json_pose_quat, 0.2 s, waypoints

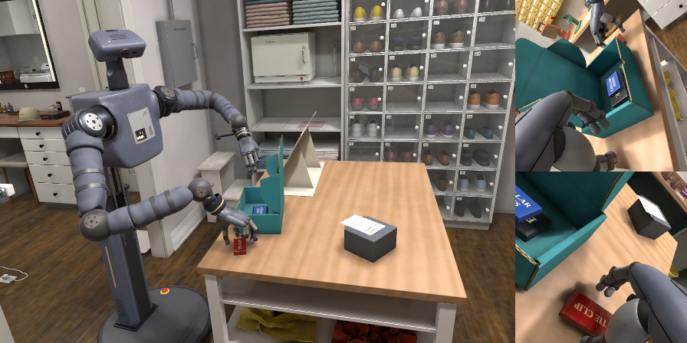R 553 -168 873, 0 0 -100, 92 40 0, 63, tips 15 8 124, 24 86 125, 7 86 126, -10 40 66, -21 39 59. L 454 224 962, 28 0 -96, -46 88 -13, 30, tips 15 -24 124, 24 -70 125, 6 -70 125, -10 -40 66, -22 -39 60. Base. Camera 1027 -1155 1523, -35 87 -36, 94 34 -7
{"right": {"position": [0.553, -0.168, 0.873], "rotation": [0.001, 0.547, 0.837, -0.001], "gripper": 0.063, "thumb": [0.015, 0.008, 0.124], "index": [0.024, 0.086, 0.125], "middle": [0.007, 0.086, 0.126], "ring": [-0.010, 0.040, 0.066], "little": [-0.021, 0.039, 0.059]}, "left": {"position": [0.454, 0.224, 0.962], "rotation": [0.135, -0.246, 0.959, -0.035], "gripper": 0.030, "thumb": [0.015, -0.024, 0.124], "index": [0.024, -0.070, 0.125], "middle": [0.006, -0.070, 0.125], "ring": [-0.010, -0.040, 0.066], "little": [-0.022, -0.039, 0.060]}, "base": [0.000, 0.000, 0.000]}

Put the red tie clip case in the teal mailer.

{"right": {"position": [0.553, -0.168, 0.861], "rotation": [0.001, 0.546, 0.838, -0.001], "middle": [0.006, 0.086, 0.126], "little": [-0.021, 0.039, 0.058]}, "left": {"position": [0.454, 0.225, 0.962], "gripper": 0.031, "little": [-0.021, -0.039, 0.060]}}
